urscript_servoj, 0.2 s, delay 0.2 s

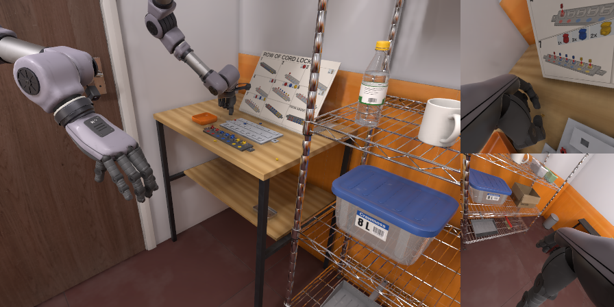R joints -58 0 137 0 -42 0, 167 -271 969, 0 0 -100, 100 0 0, 96, tips 15 -12 123, 26 105 124, 5 106 125, -16 106 122, -40 102 103. L joints -40 28 88 -7 -69 133, 78 559 816, 0 0 -100, 42 -91 0, 3, tips 15 -33 109, 22 -59 110, 5 -43 74, -11 -40 66, -27 -38 59. Torso joints 638. Base. Camera 524 -649 1273, -31 83 -45, 94 34 -1
servoj([-1.0099, -0.0011, 2.3926, -0.0009, -0.7374, -0.0002]) # right
rq_move(0) # right
set_thumb([0.015, -0.012, 0.123]) # right
set_index([0.026, 0.105, 0.124]) # right
set_middle([0.005, 0.106, 0.125]) # right
set_ring([-0.016, 0.106, 0.122]) # right
set_little([-0.040, 0.102, 0.103]) # right
servoj([-0.6909, 0.4966, 1.5334, -0.1198, -1.2094, 2.3174]) # left
rq_move(246) # left
set_thumb([0.015, -0.033, 0.109]) # left
set_index([0.022, -0.059, 0.110]) # left
set_middle([0.005, -0.043, 0.074]) # left
set_ring([-0.011, -0.040, 0.066]) # left
set_little([-0.027, -0.038, 0.059]) # left
set_torso([0.638])
set_base([0.000, 0.000, 0.0000])

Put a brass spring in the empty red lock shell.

servoj([-0.6632, 0.4750, 1.4826, -0.1392, -1.1820, 2.3099]) # left
set_thumb([0.015, -0.032, 0.108]) # left
set_index([0.022, -0.060, 0.110]) # left
set_ring([-0.011, -0.040, 0.065]) # left
set_little([-0.027, -0.037, 0.059]) # left
set_base([0.000, 0.000, -0.0003])
